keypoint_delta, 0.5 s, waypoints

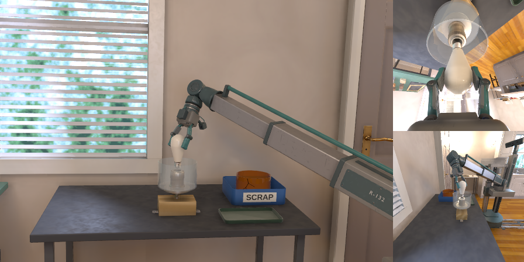R -61 296 1652, -31 87 -38, 76 -1 -65, 54. Base. Camera 561, 0 15 99, 100 -3 0

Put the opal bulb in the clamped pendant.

R500510501507500494494501505 B500500500
